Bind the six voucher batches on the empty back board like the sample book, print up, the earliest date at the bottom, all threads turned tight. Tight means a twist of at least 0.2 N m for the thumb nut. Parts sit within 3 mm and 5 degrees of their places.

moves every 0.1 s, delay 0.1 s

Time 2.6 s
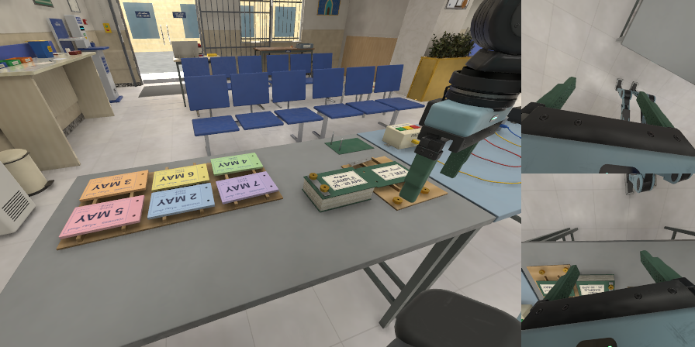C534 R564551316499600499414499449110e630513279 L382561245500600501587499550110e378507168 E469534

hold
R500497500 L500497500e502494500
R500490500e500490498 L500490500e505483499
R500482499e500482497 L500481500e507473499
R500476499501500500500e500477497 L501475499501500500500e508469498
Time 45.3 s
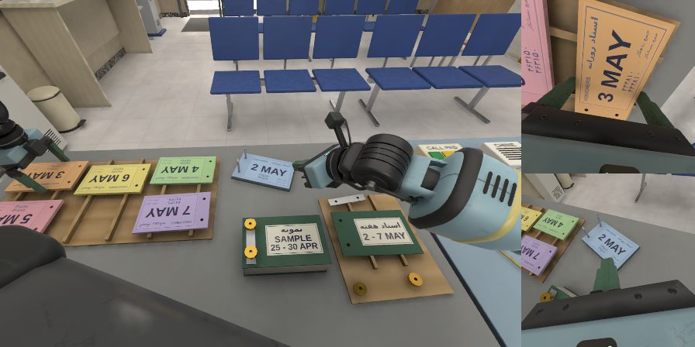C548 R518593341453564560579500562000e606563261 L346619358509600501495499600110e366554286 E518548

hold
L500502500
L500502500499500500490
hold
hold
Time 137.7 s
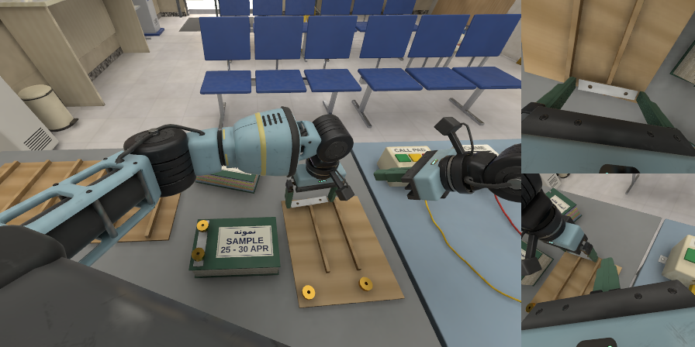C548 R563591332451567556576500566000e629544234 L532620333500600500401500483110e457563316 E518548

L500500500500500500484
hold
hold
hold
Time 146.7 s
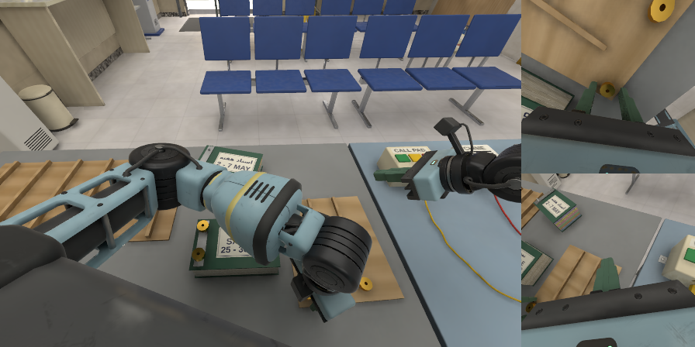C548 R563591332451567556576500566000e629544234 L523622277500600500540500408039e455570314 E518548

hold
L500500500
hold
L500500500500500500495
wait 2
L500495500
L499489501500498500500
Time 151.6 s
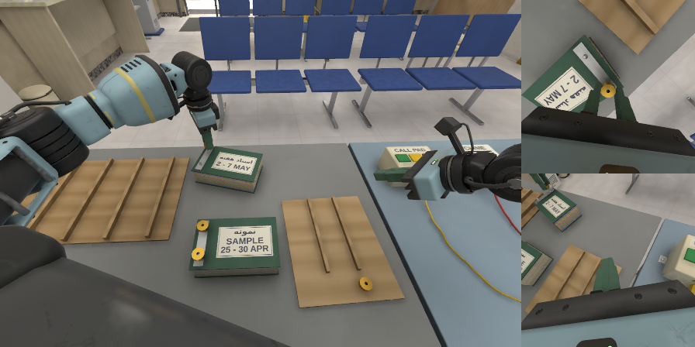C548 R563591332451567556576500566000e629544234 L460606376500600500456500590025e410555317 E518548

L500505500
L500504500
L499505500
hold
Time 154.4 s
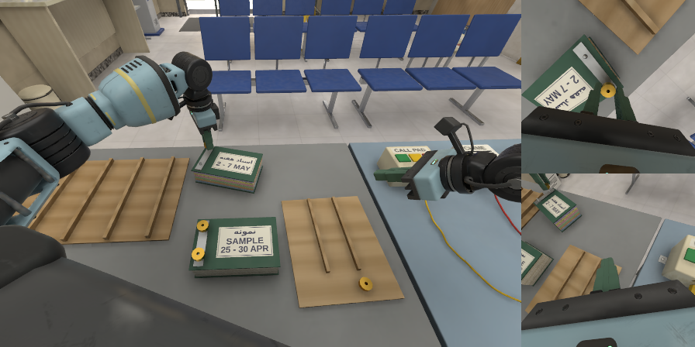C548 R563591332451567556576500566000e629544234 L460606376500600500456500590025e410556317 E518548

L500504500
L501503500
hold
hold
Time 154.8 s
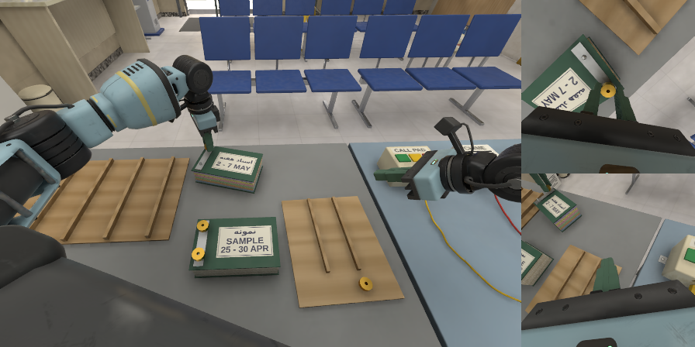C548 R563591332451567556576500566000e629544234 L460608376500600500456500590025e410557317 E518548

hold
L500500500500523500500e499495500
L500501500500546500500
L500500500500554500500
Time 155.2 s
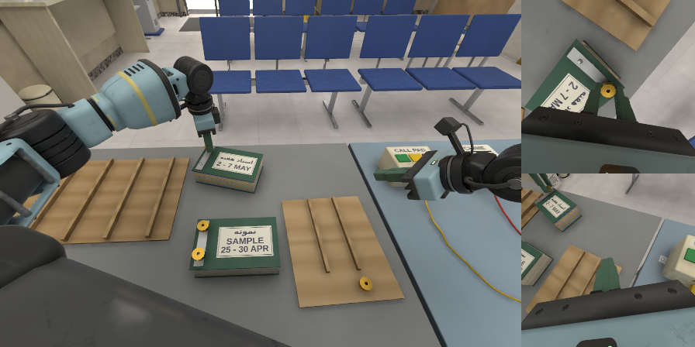C548 R563591332451567556576500566000e629544234 L460608376500600500488500599025e410556317 E518548

L500500500499555500500
L500500500499556500500e500496501
L500500500499555500500
L500500500499555500500
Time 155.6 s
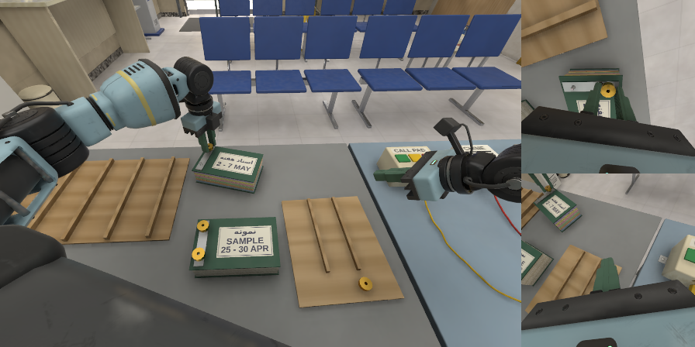C548 R563591332451567556576500566000e629544234 L460608376500600500557500583025e410555317 E518548

L500500500499555500500
L500500501499555500500e501495501
L500500501499556500500
L501500501499556500500
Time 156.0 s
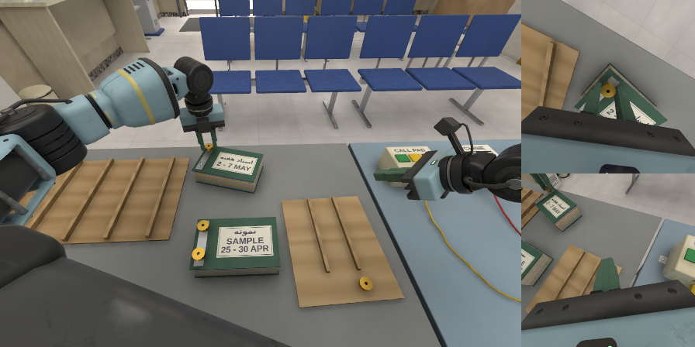C548 R563591332451567556576500566000e629544234 L460608376500600500600500504025e410554317 E518548

L501500500500555500500
L501500500500555499500e498496500
L501500500499555499500
L501500500499555500500
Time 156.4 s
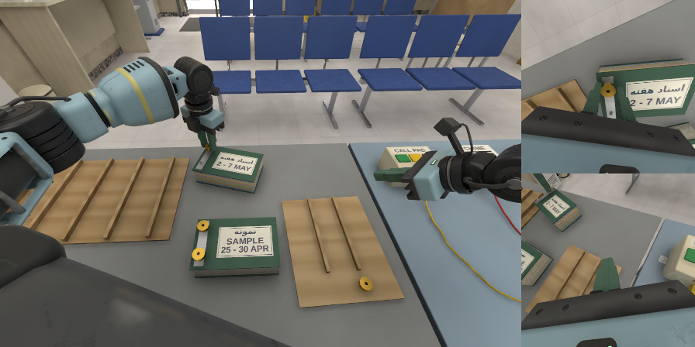C548 R563591332451567556576500566000e629544234 L460608376500600500571500430025e410552318 E518548

L501500500499556499500
L501500500499556499500
L501500500499555499500e500497500
L501500499500555500500
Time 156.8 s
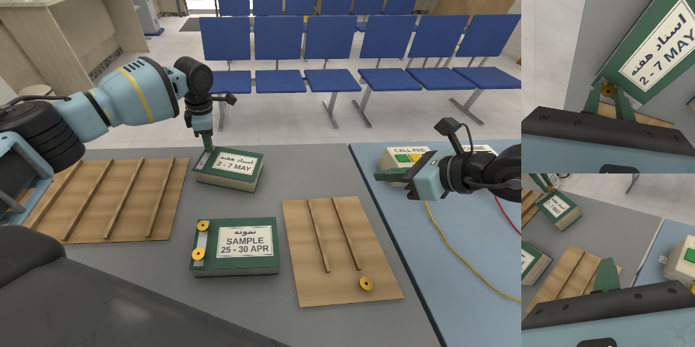C548 R563591332451567556576500566000e629544234 L460608376500600500497500400025e410552318 E518548

L501500499500556500500
L501500499499556500500
L501500499499555500500e501497501
L500500499499555500500
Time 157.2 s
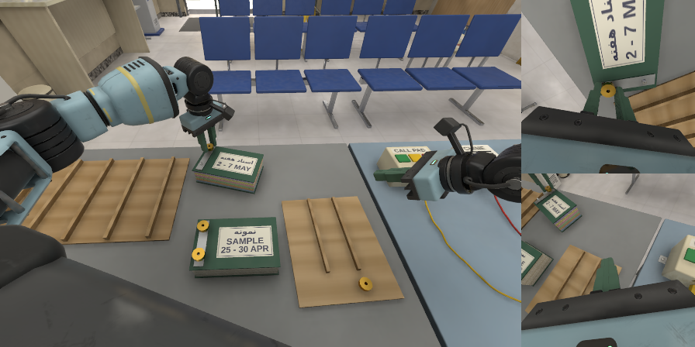C548 R563591332451567556576500566000e629544234 L460608376500600501431500427025e409552317 E518548

L500500499499555500500
L500500499499556500500e500497501
L500500499499556500500
L500500499499555500500
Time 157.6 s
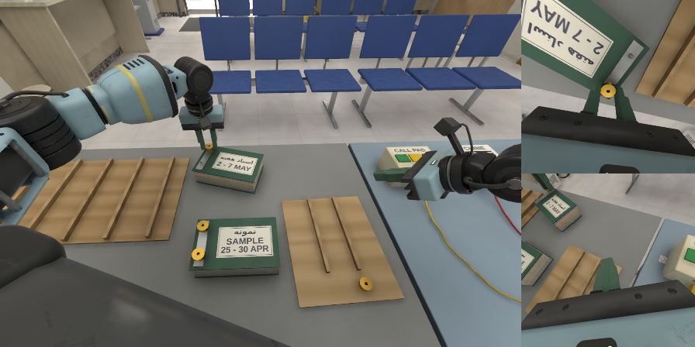C548 R563591331451567556576500566000e629544234 L460608376500600501401500512025e409550318 E518548

L500500499499551500500
L500500499499532500500
L500500499499512500500
hold
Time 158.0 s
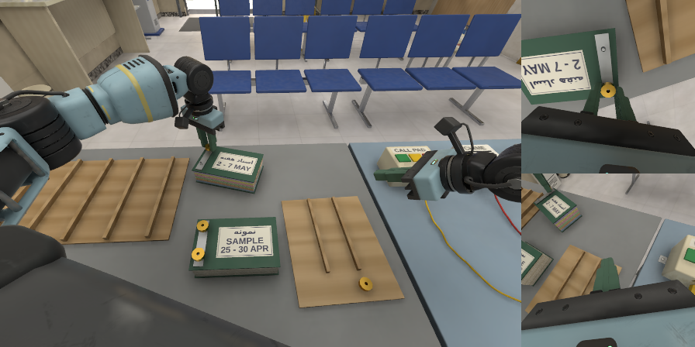C548 R563591332451567556576500566000e629544234 L460608376500600500418500557025e409551318 E518548

hold
L499500499500489500521
L499500499500475500500e499498500
L500500500500461500500
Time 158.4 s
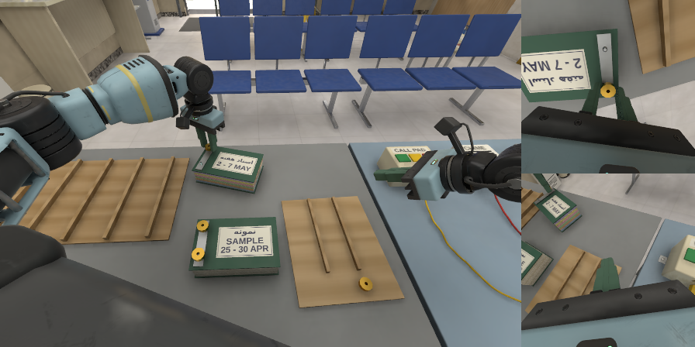C548 R563591332451567556576500566000e629544234 L460608376500600500412500548035e409551318 E518548

L500500501500451500500
L500501500500447500500
L500500500501446500500e499498500
L500500500501446501500
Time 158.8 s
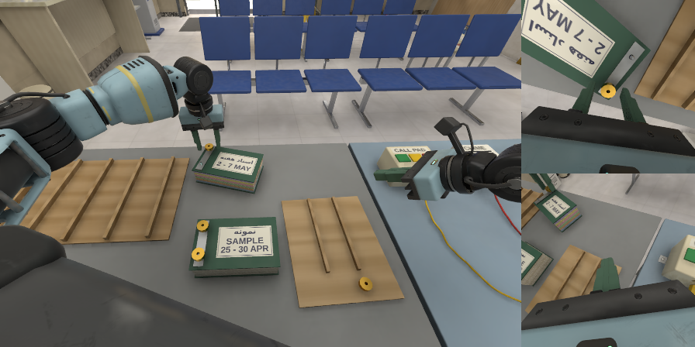C548 R563591332451567556576500566000e629544234 L460609376500600500405500468046e409551317 E518548

L500499500500446500500
L500501500500445500500
L499500500500446500500
L500500500500446500500e500500500
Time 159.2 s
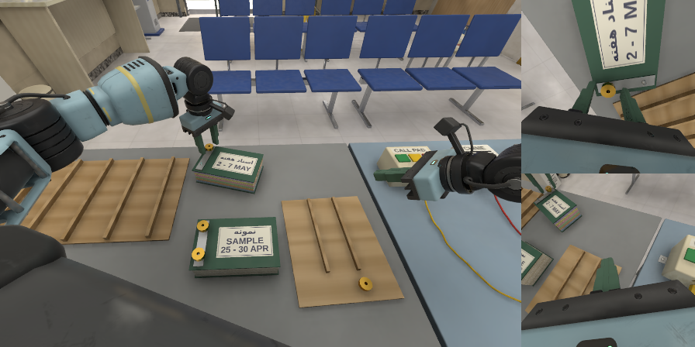C548 R563591332451567556576500566000e629544234 L460608376500600500458500409046e409552317 E518548

L500500500500446501500
L500500500500445501500
L500500500501446500500
L500500500501446500500e499500500
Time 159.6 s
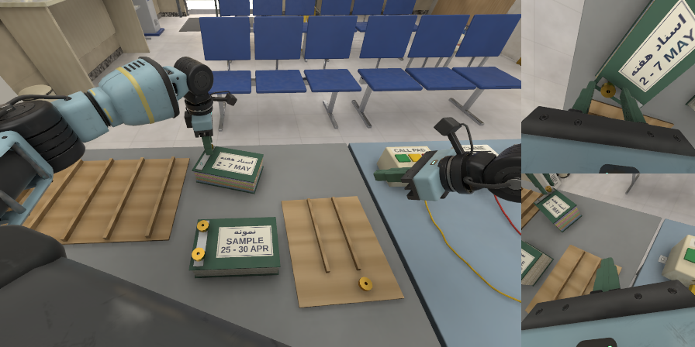C548 R563591332451567556576500566000e629544234 L460608376500600500537500407046e409553317 E518548

L500500500500446500500
L500500500500445500500
L500500500500446501500
L500500500500446501500e501500500
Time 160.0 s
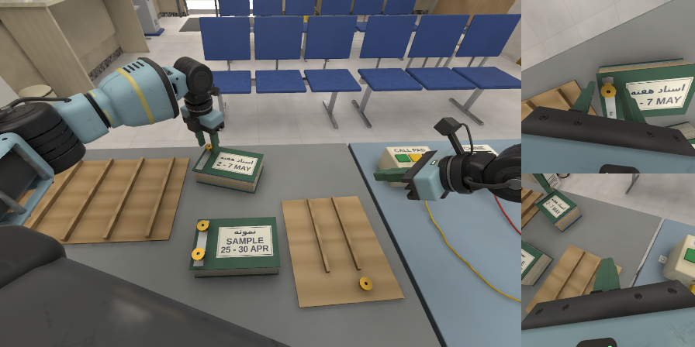C548 R563591332451567556576500566000e629544234 L460608376500600500593500462046e410554317 E518548

L501500500501446500500
L500500500501446500500
L500500500500446500500
L500500500500445500500e500500500
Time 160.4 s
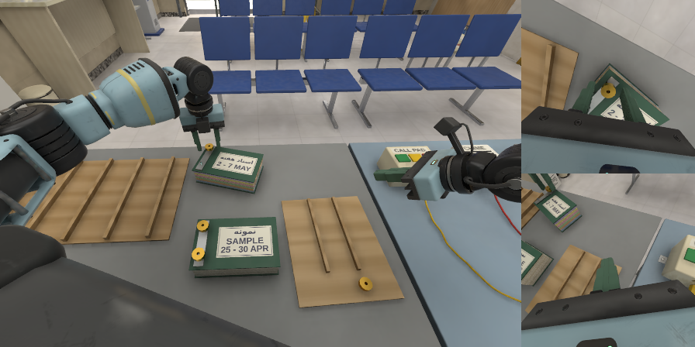C548 R563591332451567556576500566000e629544234 L460608376500600500591500541046e410555317 E518548

L500500500500446500500
L500500500501446500500
L500501499501446501500
L500500500500446501500e501502499
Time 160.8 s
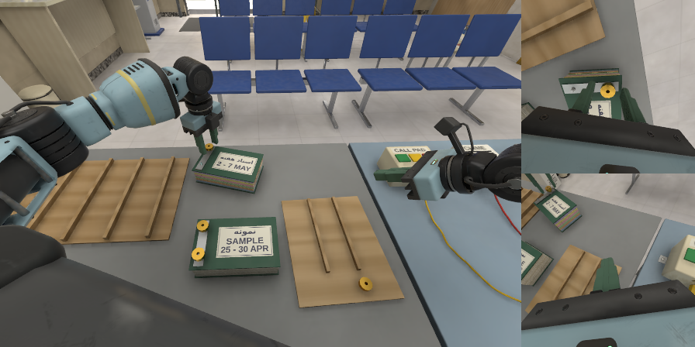C548 R563591332451567556576500566000e629544234 L460608376500600500533500594046e410555317 E518548

L501499500500446500500
L500500500501446500500
L500501500501449500500e499501500
L499500500500468500500
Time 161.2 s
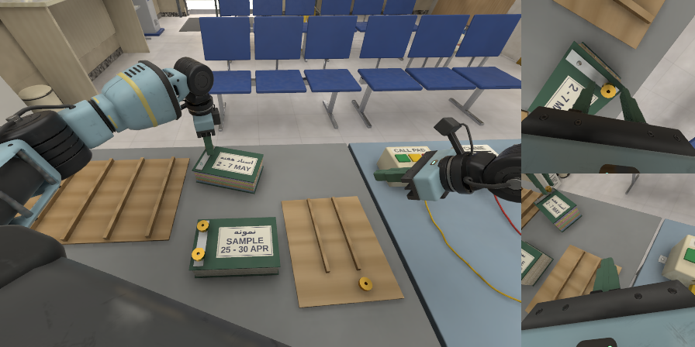C548 R563591332451567556576500566000e629544234 L460609376500600500464500593046e410557317 E518548

L500499500500488500500
hold
L500500500500501500475
hold
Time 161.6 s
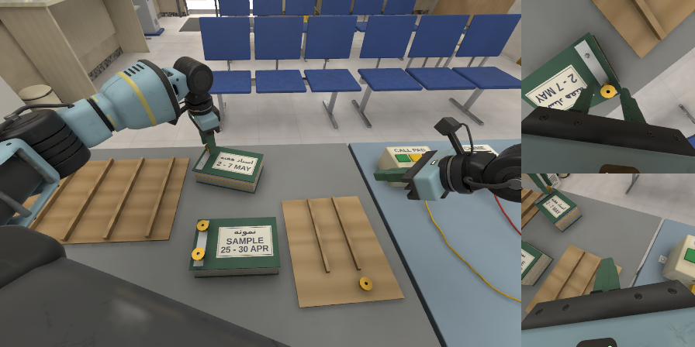C548 R563591332451567556576500566000e629544234 L460608376500600500447500585037e410556317 E518548

L500501500500500500500
hold
L500500500500504500500
L500500500500522500497
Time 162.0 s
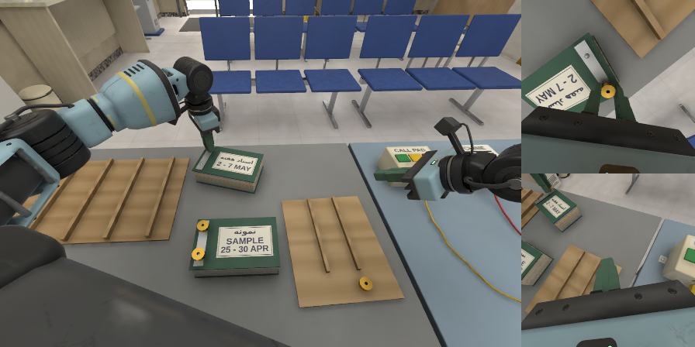C548 R563591332451567556576500566000e629544234 L460608376500600500449500586024e410556317 E518548

L500501500500541500500
L500500500500551500500
L500500500499553500500e501496501
L500500500499552500500
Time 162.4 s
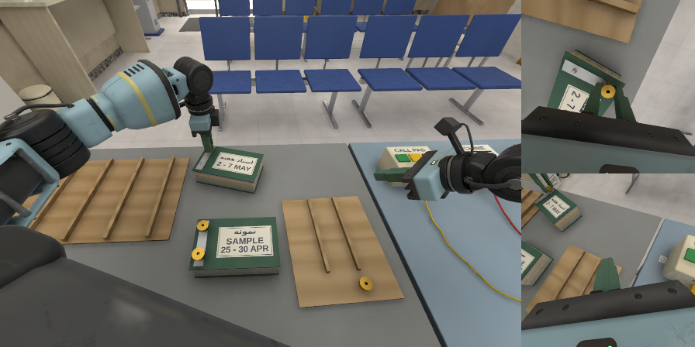C548 R563591332451567556576500566000e629544234 L460608376500600500506500600024e410556317 E518548

L500500500499552499500
L500500500499553499500
L500500500499553500500e499494500
L500500500500553500500
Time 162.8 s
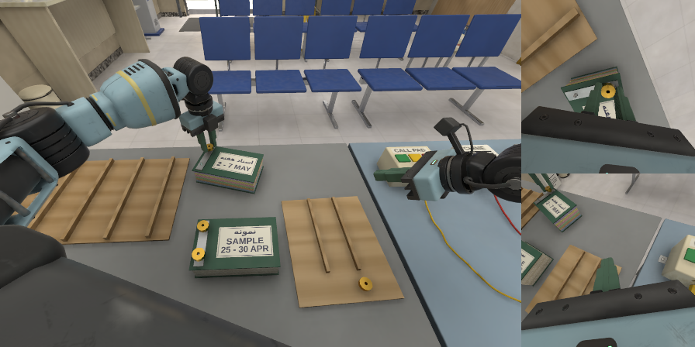C548 R563591332451567556576500566000e629544234 L460608376500600500581500559024e410554317 E518548

L500500500500553500500
L500500500499553500500
L500500500499553500500
L500500500499552500500e500496500
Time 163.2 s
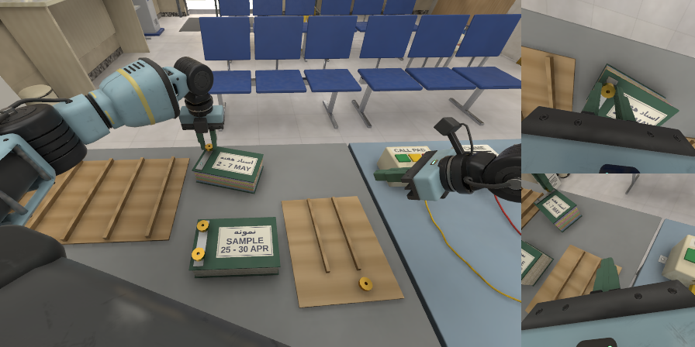C548 R563591332451567556576500566000e629544234 L460608376500600500599500484024e410554317 E518548

L500500500500552500500
L500500500500553500500
L500500500499553500500
L500500500499553500500e500497500
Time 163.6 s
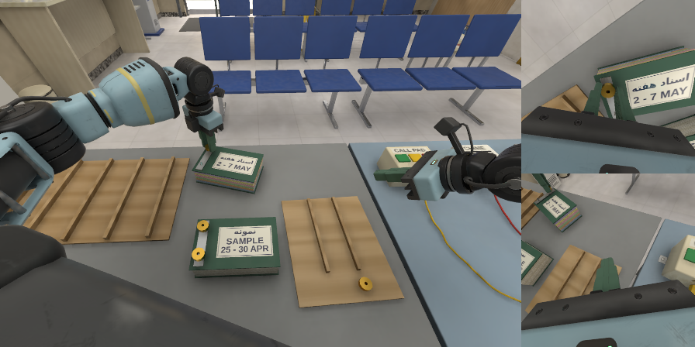C548 R563591332451567556576500566000e629544234 L460609376500600500559500419024e410553317 E518548

L500500500499553500500
L499500500499552499500
L499500500499552499500
L500500500500553500500e499496500
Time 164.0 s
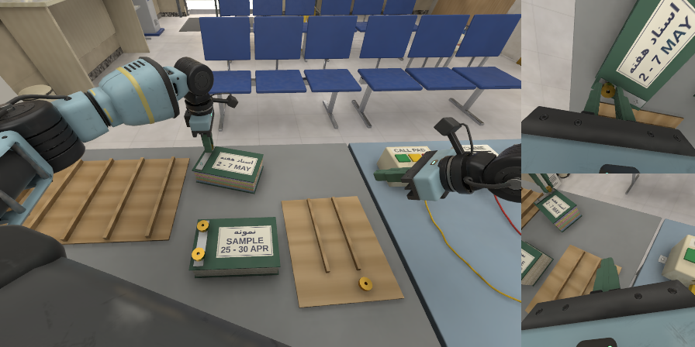C548 R563591332451567556576500566000e629544234 L460609376500600500485500401024e410552317 E518548

L500500500500553500500
L500500500500552500500
L500500500499553500500
L500500500499553500500
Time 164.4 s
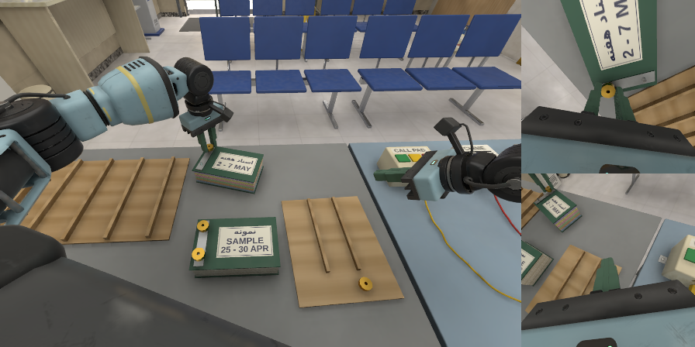C548 R563591332451567556576500566000e629544234 L460609376500600500419500441024e410552318 E518548

L500500500500553500500e499496500
L500500501500553499500
L500500501499553499500
L500500500500553500500
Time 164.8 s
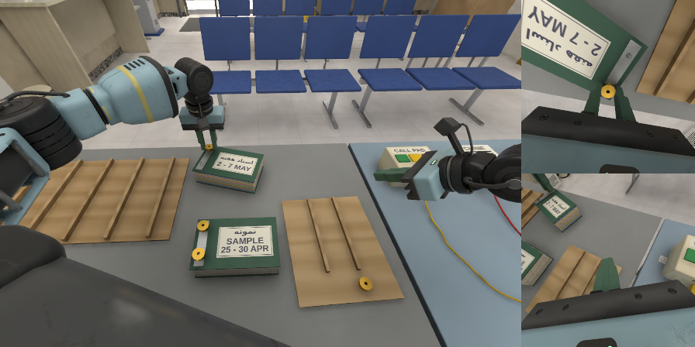C548 R563591332451567556576500566000e629544234 L460609376500600500401500516024e410551318 E518548

L500500500500549500500
L500500500500531500500e499496500
hold
hold
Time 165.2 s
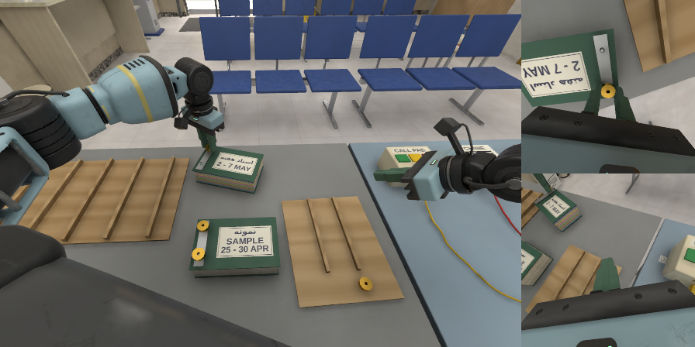C548 R563591332451567556576500566000e629544234 L460609376500600500419500559024e409550318 E518548

hold
L500500500500488500522
L500500500500475500500
L500500500500461500500
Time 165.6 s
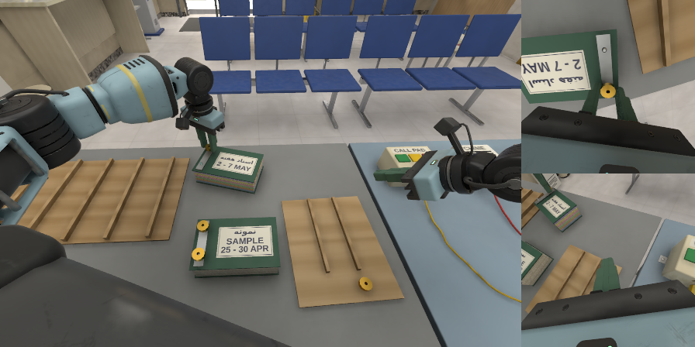C548 R563591332451567556576500566000e629544234 L460609376500600500410500544042e409550318 E518548

L500500500500451500500
L500500500500447500500e500500500
L500501500501446501500
L500500500501445501500
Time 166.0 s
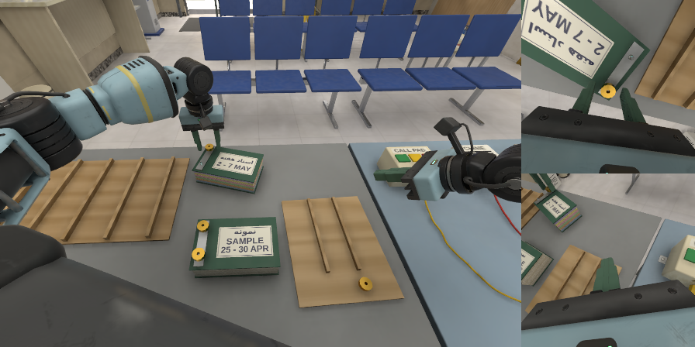C548 R563591332451567556576500566000e629544234 L460609376500600500405500470046e409551318 E518548

L500500500500446500500
L500500500500446500500e500500500
L500500500500445500500
L500500500501445500500
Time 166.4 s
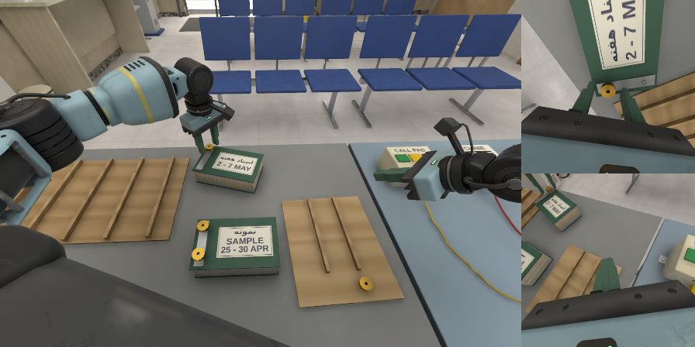C548 R563591332451567556576500566000e629544234 L460609376500600500457500410046e409552317 E518548

L500500500500446501500
L500500500500446501500e501499500
L500500500500446500500
L500500500501445500500
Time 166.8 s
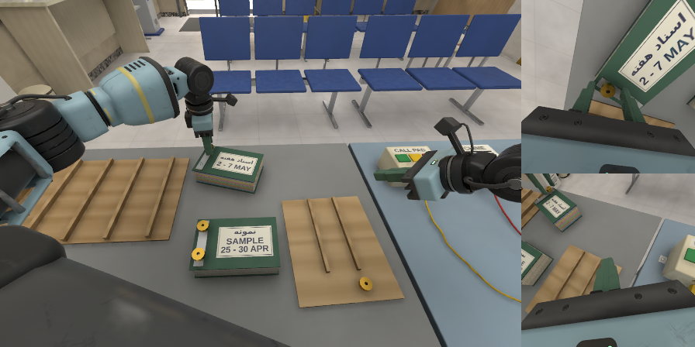C548 R563591332451567556576500566000e629544234 L460609376500600500526500403046e410552317 E518548

L500500500501445500500
L500500500500446500500e500500500
L500500500500446500500
L500500500500446501500
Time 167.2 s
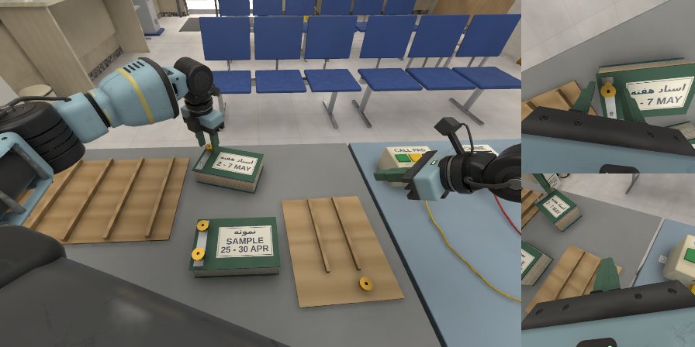C548 R563591332451567556576500566000e629544234 L460608376500600500592500462046e410553317 E518548

L500501499500446500500
L500500500501446500500e500501500
L500500500501445500500
L500500500500445500500
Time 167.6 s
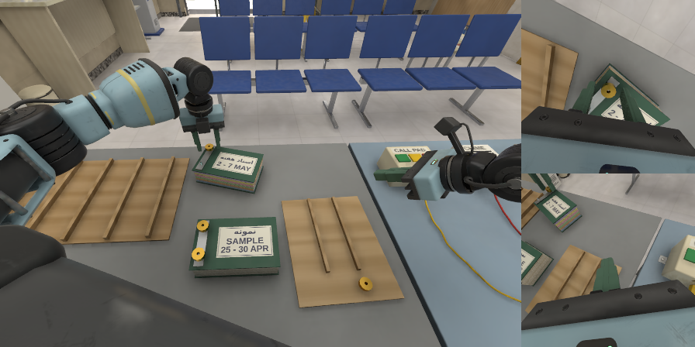C548 R563591332451567556576500566000e629544234 L460609376500600500591500541046e410554317 E518548

L500501500500446500500e500500500
L500500500500446500500
L500499500500446500500
L500500500500446501500
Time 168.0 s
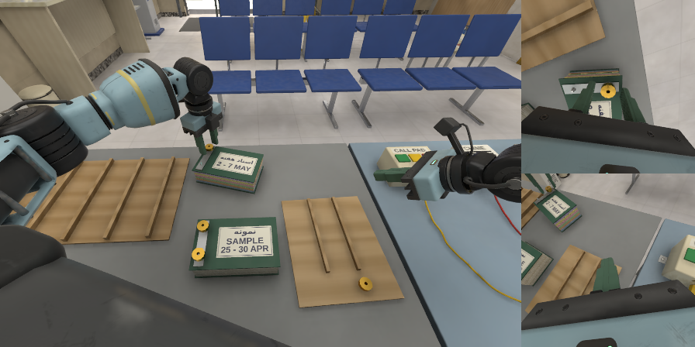C548 R563591332451567556576500566000e629544234 L460609376500600500534500594046e410555317 E518548

L500500500501445501500
L500500500501445501500e500502500
L500500500500449500500
L500500500500468500500
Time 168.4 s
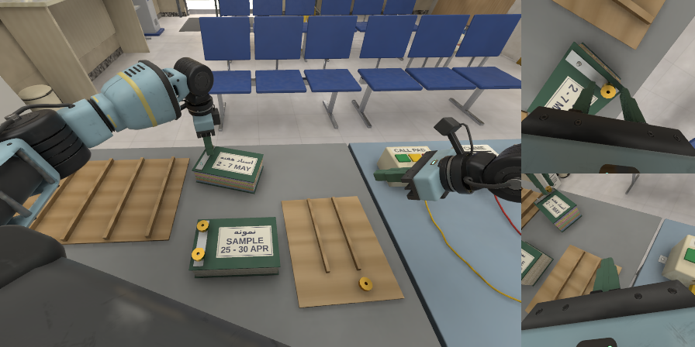C548 R563591332451567556576500566000e629544234 L460608376500600500456500590046e410556317 E518548

hold
hold
L500500500500500500475
hold
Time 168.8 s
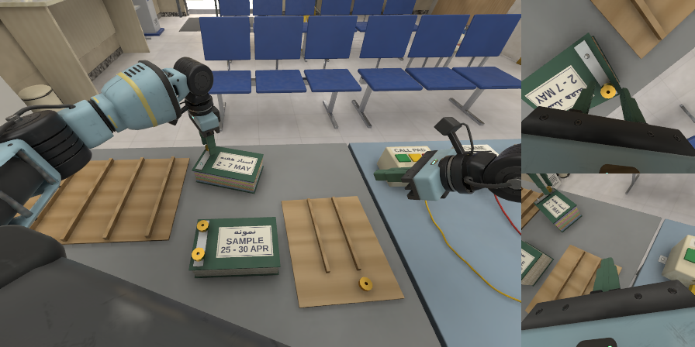C548 R563591332451567556576500566000e629544234 L460609376500600500447500585041e410557317 E518548

hold
hold
L500500500500504500500
L500500500500522500500
